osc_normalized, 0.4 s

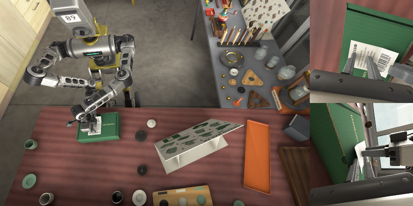R 460 -32 100, 94 8 -34, 34 -1 94, 13. L 540 -30 93, 7 0 -100, -100 0 -7, 30. Base. Camera 891 327 1014, -46 3 -89, 11 99 -3

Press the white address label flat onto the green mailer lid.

[-0.207, -0.001, 0.060, 0.000, 0.000, 0.000, 0.76, -0.007, 0.000, 0.041, 0.000, 0.000, 0.000, 0.46, 0.000, 0.000, 0.000]
